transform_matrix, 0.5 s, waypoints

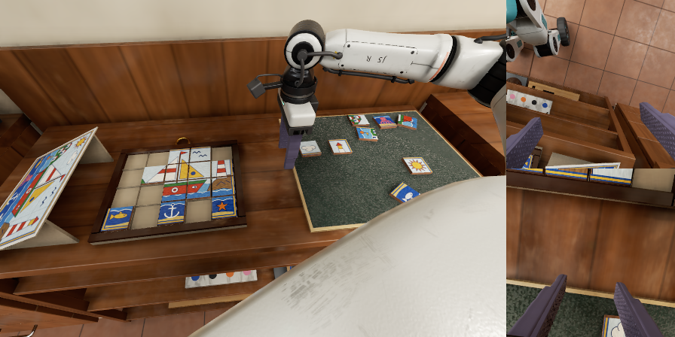R 430 -305 65, 0 0 -100, 91 -41 0, 63. L 280 359 283, 0 0 -100, 0 100 0, 128. Base. Head -30 50. Camera 137 -38 467, 56 -32 -77, -50 -87 0
right matrix: 0.407 0.914 -0.001 0.430 0.914 -0.407 0.002 -0.305 0.002 -0.001 -1.000 0.065; gripper: 0.063
left matrix: -1.000 -0.002 0.001 0.280 -0.002 1.000 -0.003 0.359 -0.001 -0.003 -1.000 0.283; gripper: 0.128
base: 0.000 0.000 0.000
head: -0.522 0.871

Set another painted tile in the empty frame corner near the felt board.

right matrix: 0.428 0.904 -0.002 0.415 0.904 -0.428 0.001 -0.464 0.000 -0.002 -1.000 0.054
left matrix: -1.000 -0.001 0.001 0.279 -0.001 1.000 -0.001 0.359 -0.001 -0.001 -1.000 0.284
head: -0.519 0.870
